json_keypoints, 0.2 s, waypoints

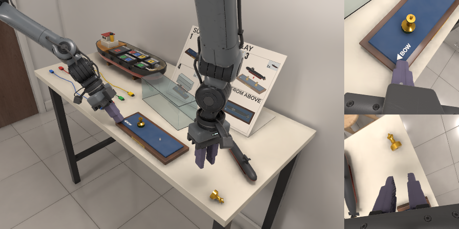R 189 -582 98, 0 0 -100, -81 59 0, 24. L 317 -211 34, 8 -57 -82, -99 -14 0, 0. Base. Camera -362 -735 636, 75 34 -57, 43 -90 2
{"right": {"points": [189.4, -582.5, 218.4, 207.1, -594.9, 98.3, 171.5, -568.9, 98.5]}, "left": {"points": [307.6, -142.6, 131.8, 307.5, -212.6, 33.8, 327.3, -209.8, 33.8]}, "base": [0.0, 0.0, 0.000]}

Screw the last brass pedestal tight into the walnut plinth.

{"right": {"points": [169.8, -620.6, 195.6, 189.7, -629.5, 75.6, 149.8, -611.8, 75.6]}, "left": {"points": [307.4, -143.2, 125.9, 307.6, -213.0, 27.9, 327.3, -210.1, 27.9]}, "base": [-0.1, -0.1, 0.000]}
